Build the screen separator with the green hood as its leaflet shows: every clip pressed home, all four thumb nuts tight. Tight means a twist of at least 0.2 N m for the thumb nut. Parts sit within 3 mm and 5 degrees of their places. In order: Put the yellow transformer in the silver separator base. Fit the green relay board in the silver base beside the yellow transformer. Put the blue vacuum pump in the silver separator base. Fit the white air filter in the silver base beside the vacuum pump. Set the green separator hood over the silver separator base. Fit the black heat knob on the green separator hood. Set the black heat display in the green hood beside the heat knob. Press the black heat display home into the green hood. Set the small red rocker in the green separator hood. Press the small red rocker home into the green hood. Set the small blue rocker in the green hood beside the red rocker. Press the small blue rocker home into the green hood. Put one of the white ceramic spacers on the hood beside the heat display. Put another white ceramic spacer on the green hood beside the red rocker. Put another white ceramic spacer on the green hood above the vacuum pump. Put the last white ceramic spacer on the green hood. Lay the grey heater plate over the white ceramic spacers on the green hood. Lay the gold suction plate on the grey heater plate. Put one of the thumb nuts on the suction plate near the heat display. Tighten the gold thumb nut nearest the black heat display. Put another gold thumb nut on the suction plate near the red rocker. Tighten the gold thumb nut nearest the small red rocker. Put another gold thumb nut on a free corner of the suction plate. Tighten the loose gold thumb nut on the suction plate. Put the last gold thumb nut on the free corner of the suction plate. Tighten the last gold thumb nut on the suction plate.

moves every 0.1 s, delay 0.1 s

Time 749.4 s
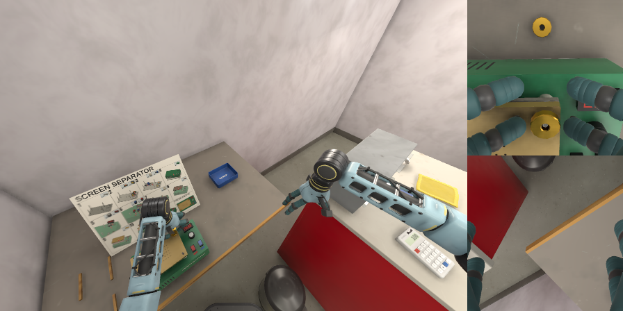C543 R565631322500600500400500500111t519434631i519566631m481566631r481434631e617578266 L437671316495600508581499559029t518522609i519477609m481477609r481523609e450623237 E500543

Lt500499500i500501500m500501500r500499500
Lt500495500i500505500m500505500r500495500
hold
Lt500495500i500505500m500505500r500495500
Lt500495500i500505500m500505500r500495500
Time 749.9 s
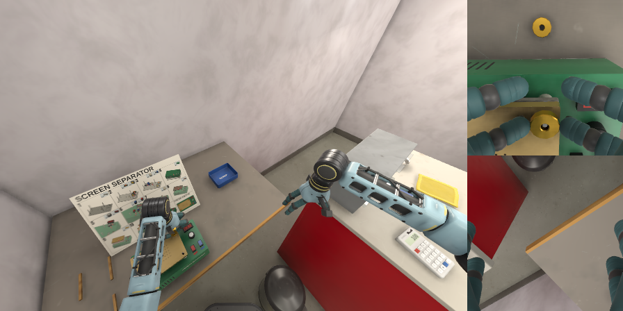C543 R565631322500600500400500500111t519434631i519566631m481566631r481434631e617578266 L438671316495600508581500558020t518518609i519482609m481481609r481519609e450623237 E500543

Lt500495500i500505500m500500499r500501500
Lt500500499i500501499m500502498r500498498
L499500499t500500498i500502498m500505497r500495497
Lt500500498i500502498m500506497r500494497
Lt500498499i500503498m500506497r500494497
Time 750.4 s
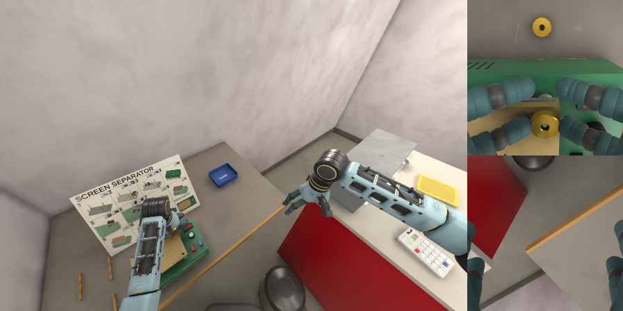C543 R565631322500600500400500500111t519434631i519566631m481566631r481434631e617578266 L437671316495600508581500558012t518514607i519486607m481483609r481518609e450623237 E500543

hold
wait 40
L500499500500507500500
L502500501500517500500
L504500501501532500500
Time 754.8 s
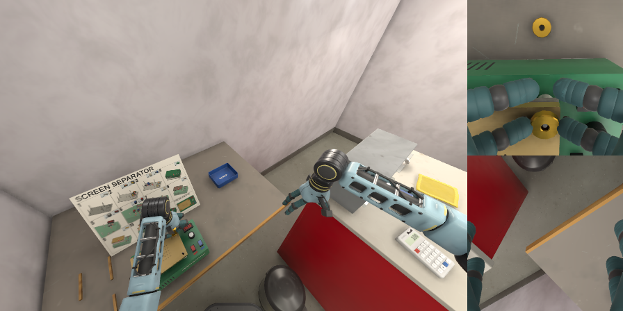C543 R565631322500600500400500500111t519434631i519566631m481566631r481434631e617578266 L438671317495600508583500555009t518513607i519488606m481483609r481517609e449623237 E500543

L506500502501547500500
L508500501500558500500
L510499499500563500500e460499501
L510499497500566500500
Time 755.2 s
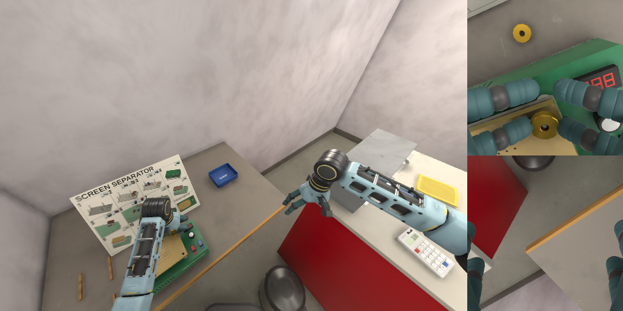C543 R565631322500600500400500500111t519434631i519566631m481566631r481434631e617578266 L439671317498600510599500516009t518513607i519488606m481483609r481517609e442624236 E500543

L510499495500567499500
L508500493500567499500m500506497
L507499492500567499500
L506499490500566499500
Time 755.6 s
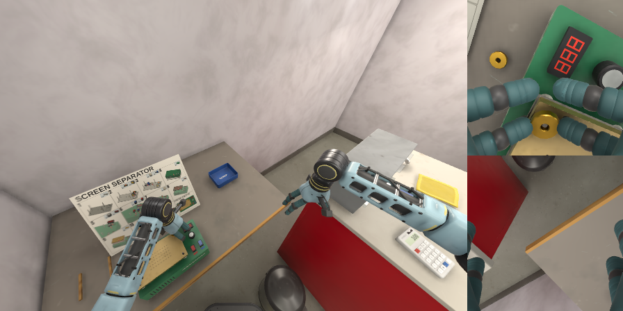C543 R565631322500600500400500500111t519434631i519566631m481566631r481434631e617578266 L443671317505600508584501445009t518513607i519488606m481483609r481517609e430622237 E500543

L504499489500566499500
L502499488500567499500
L501499487499567500500
L499499487499567500500
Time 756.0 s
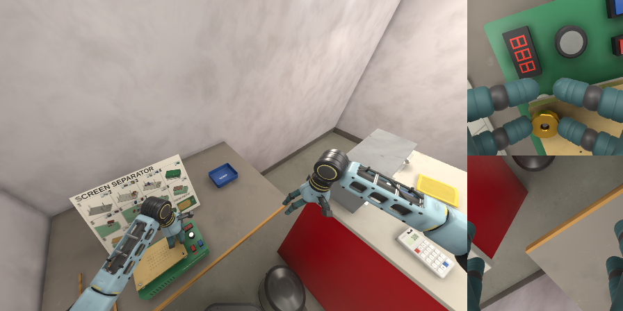C543 R565631322500600500400500500111t519434631i519566631m481566631r481434631e617578265 L445671313509600502515501401009t518513607i519488606m481483609r481517609e415618240 E500543

L497499488499567500500
L495499488500566499500
L493499489500566499500
L492499491500566500500
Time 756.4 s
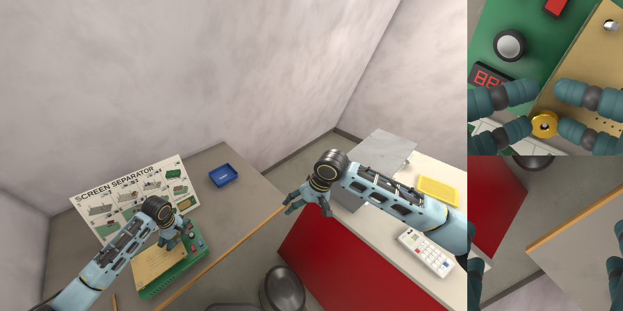C543 R565631322500600500400500500111t519434631i519566631m481566631r481434631e618578265 L444671310508600495444500417009t518513607i519488606m481482609r481517609e406612243 E500543

L491499493499566500500
L489499495499566500500
L489499497500566500500
L488499499500566500500
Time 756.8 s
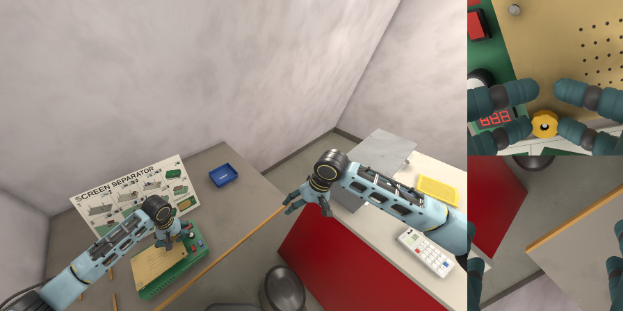C543 R565631322501600500400501500111t519434631i519566631m481566631r481434631e618578265 L442671308502600491403500477009t518513607i519488606m481483609r481517609e399606248 E500543

L488499500500566500500
L489499502500566500500
L490499504500566500500
L491499506500566500500
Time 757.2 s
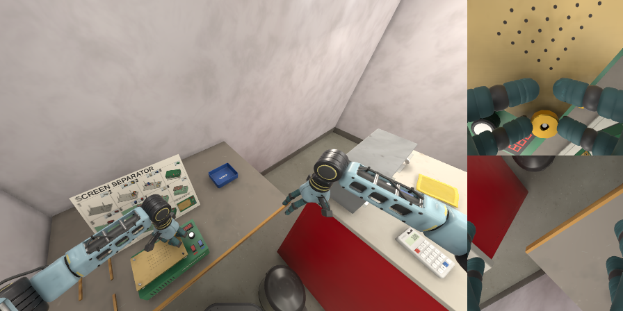C543 R565631322501600500400501500111t519434631i519566631m481566631r481434631e617578265 L438671309496600492413500549009t518513607i519488606m481483609r481517609e395601252 E500543

L492500507500567500500
L494500508500567500500
L496500509501566500500
L498499508501560500500
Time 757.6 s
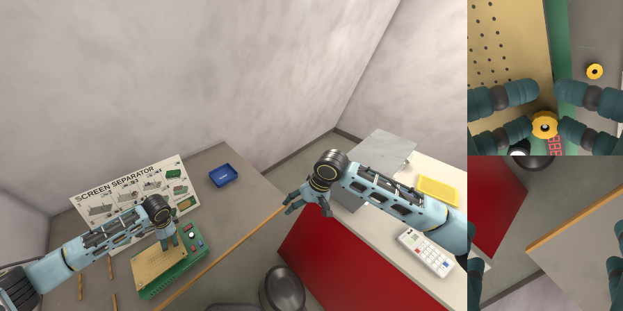C543 R565631322501600500400501500111t519434631i519566631m481566631r481434631e617578265 L436671311491600497470500595009t518513607i519488606m481483609r481517609e392597256 E500543

L499499506501550500500
L500499504500535500500
Lr500494497
hold
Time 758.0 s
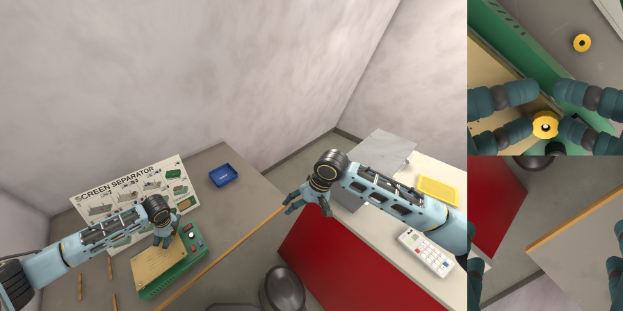C543 R565631321501600500400501500111t519434631i519566631m481566631r481434631e617578265 L436671313491600502522500597009t518513607i519488606m481483609r481518609e391594257 E500543

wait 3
Lm500505497
Lt500503501i500497501m500502498r500497498
Lt500507501i500492502m500498499r500501499
Lt500509502i500490503m500495500r500504500
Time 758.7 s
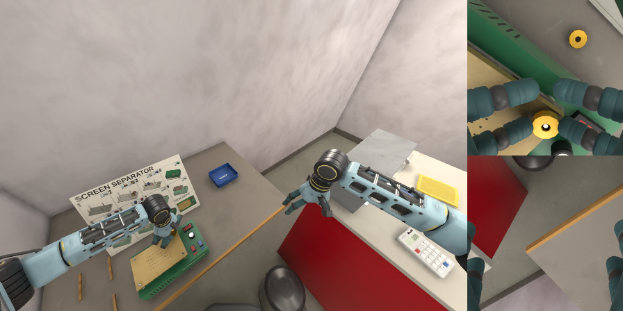C543 R565631321501600500400501500111t519434631i519566631m481566631r481434631e617578265 L436671313491600502526500597011t518514608i519487607m481483609r481518609e391594257 E500543

Lm500495500r500504500
Li500495501r500504500
L500500499r500502500
hold
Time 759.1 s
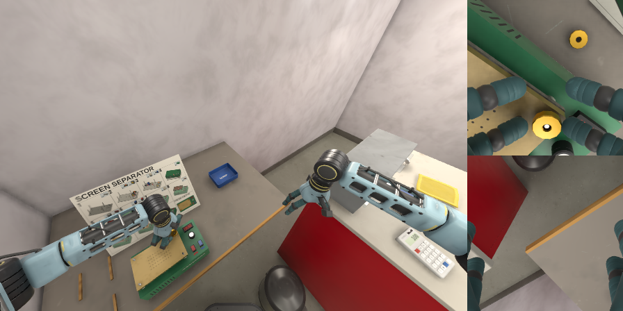C543 R565631322501600500400501500111t519434631i519566631m481566631r481434631e618578266 L436671313491600502526500597028t518522609i519478609m481478609r481523609e391594258 E500543

L500500499501498500500
L500499497501488500500
L499499495500475500500
L500499492500457500500e506510494
L501499490500443500500
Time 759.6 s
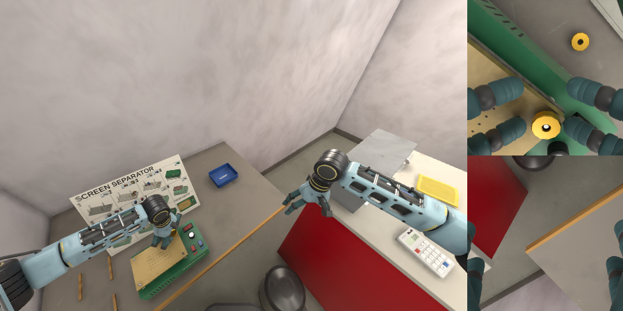C543 R565631322501600500400501500111t519434631i519566631m481566631r481434631e617578265 L436671313491600502515499599029t518522609i519477609m481477609r481523609e391595257 E500543

L503500488500435500500
L505500488499431500500
L507500489499430500500
L508500491499429500500
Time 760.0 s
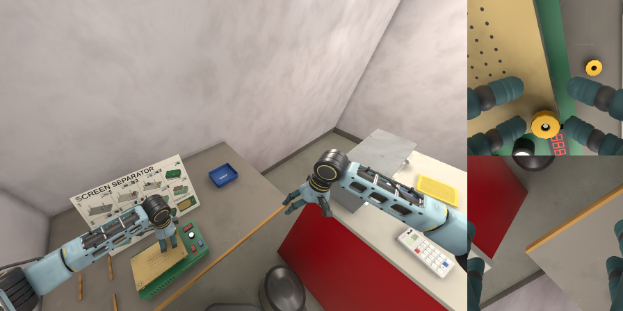C543 R565631322501600500400501500111t519434631i519566631m481566631r481434631e617578266 L437671310493600495442500581029t518522609i519477609m481477609r481523609e394600253 E500543

L510499493500429500500
L511499495500429500500
L512500497500429500500
L511500499499429500500e518520486
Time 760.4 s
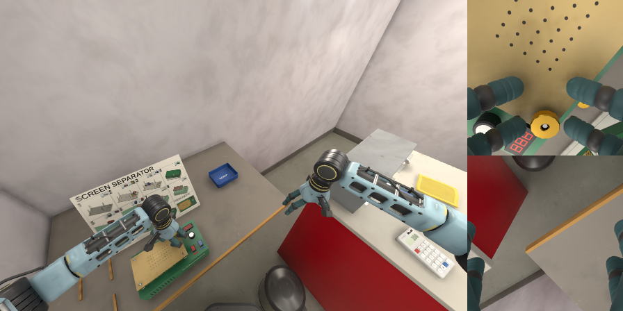C543 R565631322501600500400501500111t519434631i519566631m481566631r481434631e617578266 L440671308499600491401500515029t518522609i519477609m481477609r481523609e398605250 E500543

L511500502500429500500
L510500504500429500500
L509500506500429500500
L507500507500429500500
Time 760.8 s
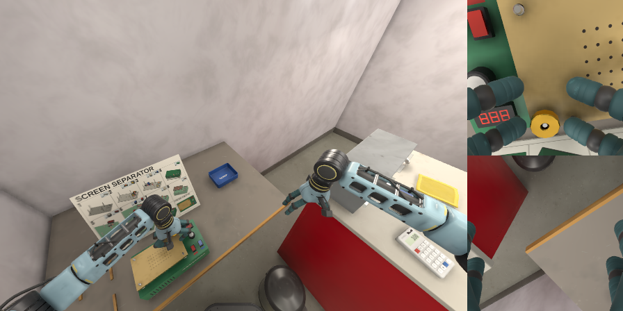C543 R565631322501600500400501500111t519434631i519566631m481566631r481434631e617578266 L443671309506600493420500440029t518522609i519477609m481477609r481523609e404611245 E500543

L505499508500429500500
L503499509500428500500
L501500510500429500500
L499500510500429500500
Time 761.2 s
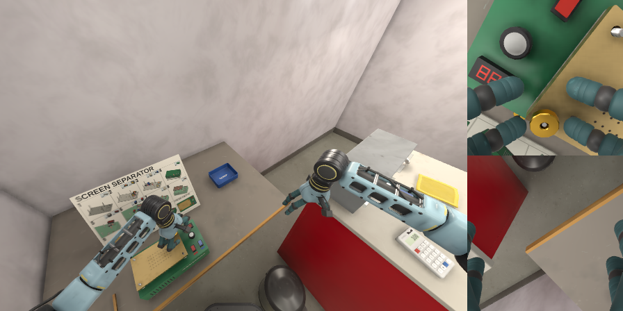C543 R565631322501600500400501500111t519434631i519566631m481566631r481434631e617578266 L445671312510600499488500401029t518522609i519477609m481477609r481523609e413617241 E500543

L497500510500429500500
L495500509500429500500
L493500507500429501500
L491499506500429501500
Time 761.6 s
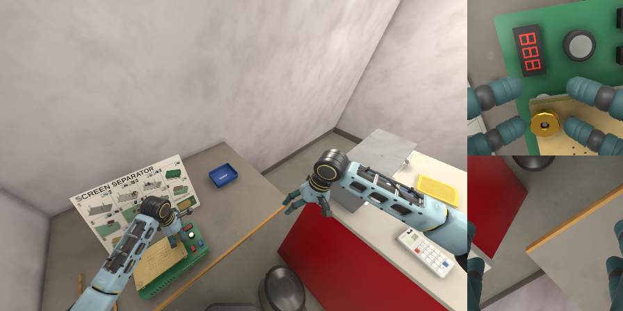C543 R565631322501600500400501500111t519434631i519566631m481566631r481434631e617578266 L444671315509599505555499416029t518522609i519477609m481477609r481523609e421620238 E500543

L489499504500429501500
L488500503501429501500
L488500501501429501500
L489501499500431501500
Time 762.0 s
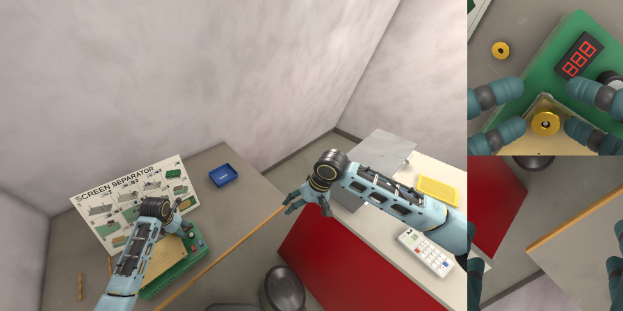C543 R565631322501600500400501500111t519434631i519566631m481566631r481434631e617578266 L440671317502600509600499491029t518522609i519477609m481477609r481523609e438624236 E500543

L491500497500441501500
L493500496500454501500
L496499497500472501500
hold
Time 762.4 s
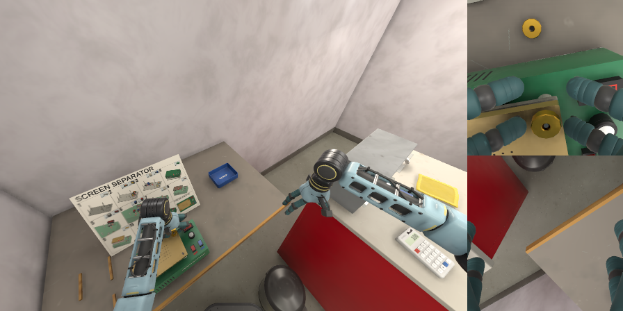C543 R565631322501600500400501500111t519434631i519566631m481566631r481434631e617578266 L438671316497600509588499548029t518522609i519477609m481477609r481523609e447624236 E500543

hold
hold
hold
Lt500499500i500501500m500501500r500499500
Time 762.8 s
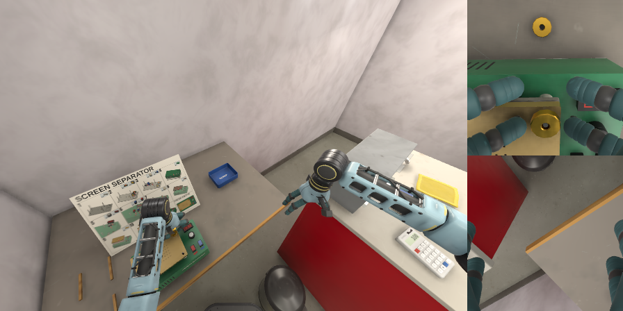C543 R565631322500600500400500500111t519434631i519566631m481566631r481434631e617578266 L438671316495600508581499558028t518522609i519477609m481477609r481523609e449623237 E500543

Lt500495500i500505500m500505500r500495500
hold
Lt500495500i500505500m500505500r500495500
Lt500495500i500505500m500505500r500495500
Lt500496500i500505500m500499500r500500499
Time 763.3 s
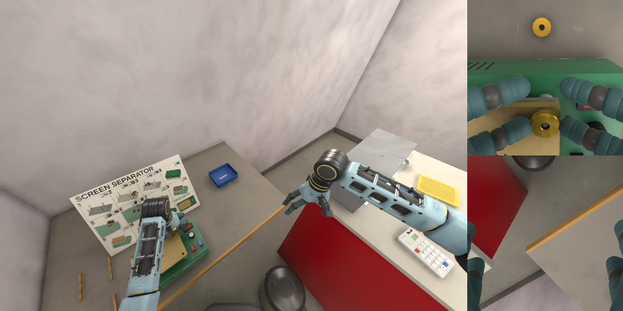C543 R565631322500600500400500500111t519434631i519566631m481566631r481434631e617578266 L437671316495600508581499558017t518516609i519483609m481482609r481518610e449623237 E500543

Lt500500499i500501499m500502498r500498498
Lt500500498i500502498m500504497r500495497
Lt500499498i500502498m500506497r500494497
Lt500498499i500503498m500506497r500494497
Lr500494497
Lt500499500
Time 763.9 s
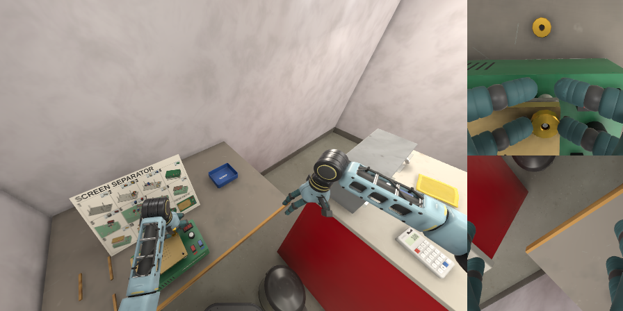C543 R565631322500600500400500500111t519434631i519566631m481566631r481434631e617578266 L437671316495600508581499558009t518513607i519488606m481483609r481518609e449623236 E500543

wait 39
L500500500500506500500
L501499501500516500500
L504499502500532500500
L507499502500547500500
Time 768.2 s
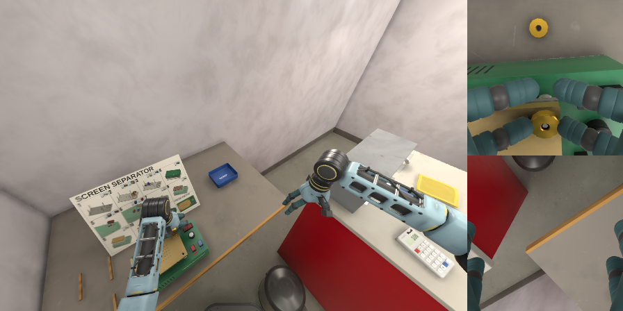C543 R565631322500600500400500500111t519434631i519566631m481566631r481434631e617578266 L438671317496600508587500550008t518513607i519488606m481483609r481518609e448623237 E500543

L509500501500558500500e463500500
L510500499500564500500
L510499497500566499500
L510499496500566499500
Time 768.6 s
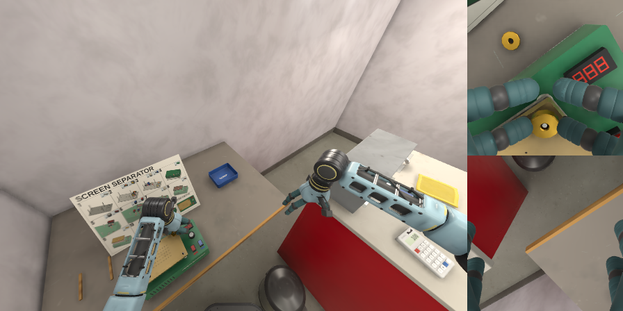C543 R565631322500600500400500500111t519434631i519566631m481566631r481434631e617578266 L441671317500600509599501489008t518513607i519488606m481483609r481517609e438624236 E500543

L509499494500566499500
L508500492500567499500
L506500490500567499500
L505500489500567499500
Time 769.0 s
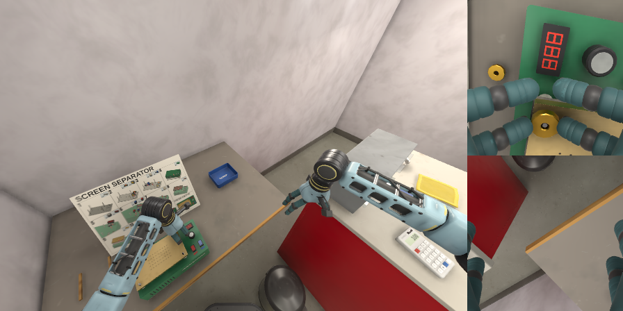C543 R565631322500600500400500500111t519434631i519566631m481566631r481434631e617578266 L444671316507600506558501419008t518513607i519488606m481483609r481517609e423621238 E500543

L503500488500566499500
L501500488499566499500
L499499488499566499500
L497499488499567500500
